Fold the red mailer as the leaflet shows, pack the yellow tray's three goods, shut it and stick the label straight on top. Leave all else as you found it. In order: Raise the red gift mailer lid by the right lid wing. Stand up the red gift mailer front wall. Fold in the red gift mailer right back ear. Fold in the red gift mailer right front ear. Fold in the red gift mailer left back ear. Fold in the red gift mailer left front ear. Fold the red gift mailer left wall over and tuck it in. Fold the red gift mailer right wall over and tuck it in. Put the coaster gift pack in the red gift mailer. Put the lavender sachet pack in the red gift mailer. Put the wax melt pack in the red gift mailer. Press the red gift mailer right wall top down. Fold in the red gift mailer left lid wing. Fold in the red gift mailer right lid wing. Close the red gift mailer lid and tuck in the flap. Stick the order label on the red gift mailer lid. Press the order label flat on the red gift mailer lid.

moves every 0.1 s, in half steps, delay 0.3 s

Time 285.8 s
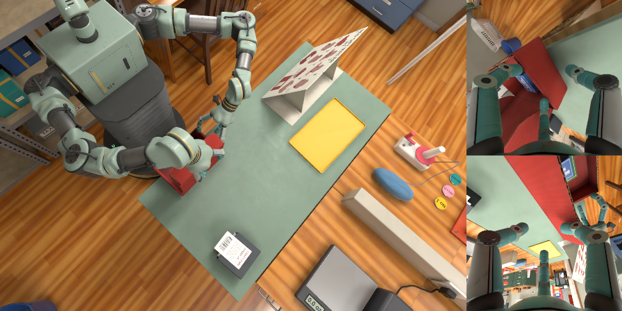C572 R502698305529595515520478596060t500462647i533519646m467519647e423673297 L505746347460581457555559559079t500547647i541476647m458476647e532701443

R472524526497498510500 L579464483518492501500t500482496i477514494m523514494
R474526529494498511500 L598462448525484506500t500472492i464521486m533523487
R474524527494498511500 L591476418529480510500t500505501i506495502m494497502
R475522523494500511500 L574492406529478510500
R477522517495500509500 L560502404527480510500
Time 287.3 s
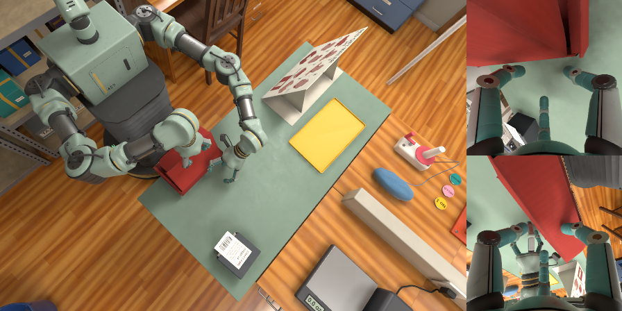C572 R489714319505600504522495597061t500462647i534520647m467519647e422678295 L514752310458587473536543583070t500543646i537478647m463479647e518699394

R477538519487500494500t500497500i502498500m498501500 L493502503i502503500
R477540517487500492500 Li503504500
R480542515488500488500t500497499i501498499m497502499 Li504504500
R482544514486500486500t500498499 Li505504500
R486544510484500484500t500498500i499498499m498502500
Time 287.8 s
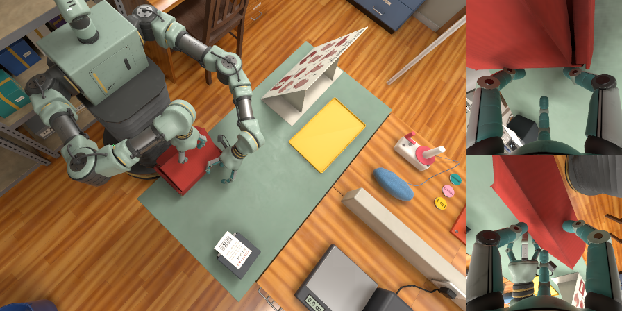C572 R484721323505600495521504598066t500460647i538521647m466520647e422681294 L514753310457586472535544583068t500543646i534477646m463479647e518700394

R489544508482498481500 Li506504500
R489544506481500479500i495496499
R489544508479500477500i493495500 Li507505500
R489538508479500477500i492494500 Li508505500
Ri491493500
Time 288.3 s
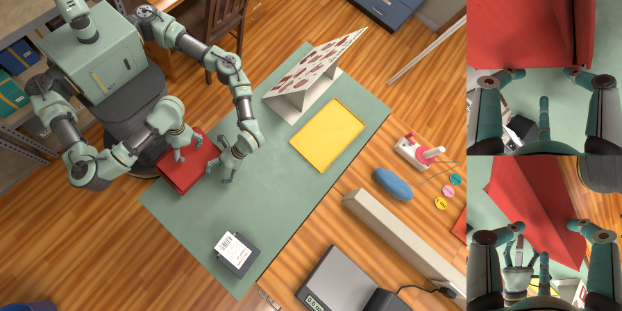C572 R481730325516598485522512597074t500457647i543524646m463522647e420688290 L514753310458586472535544583068t500543646i534477646m463479647e518700394

R498512502i490493500
Ri490493500 Li509505500
Ri490494500 Li509505501
R503502496i490494500 Li510505501
Ri490494500
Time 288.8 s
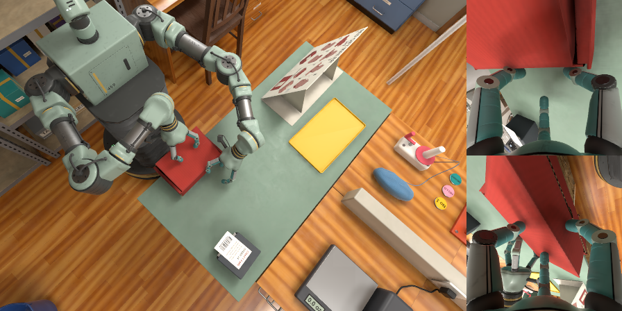C572 R480734326525594477523518596072t500457647i540522646m463522647e419691289 L514753310458586472535544583068t500543646i535478646m463479647e518700394

Ri490495500 Li510506500
hold
R502498498498500498500
Ri492496499
Rm501500499
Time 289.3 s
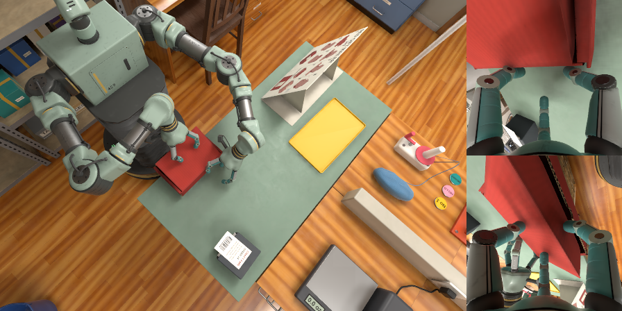C572 R480735326525594477523518596070t500457647i537521647m462522647e419691289 L514753310457586472534544583069t500543646i536478647m463479647e518700394

Rt500498500i494497499m499501499
R500502500502500500500t500497500i496498499m498502499 Li510506500
R498504502507500505500t500498500i496499499m498501500
R495506503511500510500t500496500i500501500m496502501
R495508505512500512500t500498500i499501500m498501501
